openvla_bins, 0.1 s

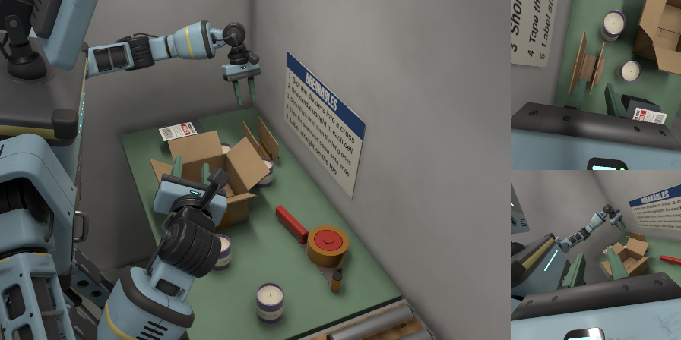R -116 -5 871, -10 -57 82, 92 26 29, 40. L -29 -226 1545, 16 92 35, -91 28 -30, 35. Base. Camera 1794, 1 -78 -63

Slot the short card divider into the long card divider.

128 128 128 128 128 128 93 126 132 138 139 126 134 81 128 128 128
